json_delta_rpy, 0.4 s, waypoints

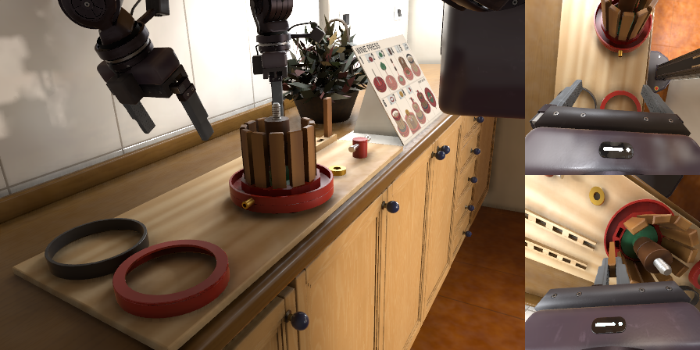R 492 -104 174, 0 -1 -100, -51 86 -1, 11. L 478 208 216, 0 -46 -89, -100 -1 0, 110. Base. Camera 12 644 360, 55 -76 -35, -83 -56 -7

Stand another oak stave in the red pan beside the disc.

{"right": {"position": {"x": -7.7, "y": 12.2, "z": -5.2}, "rotation": {"roll": 0.1, "pitch": -0.1, "yaw": -0.5}, "grip": 0.06}, "left": {"position": {"x": -0.2, "y": -0.7, "z": 0.6}, "rotation": {"roll": 0.1, "pitch": 0.0, "yaw": 0.0}}, "base": {"forward": 0.1, "left": 0.1, "turn_left": 0.0}}
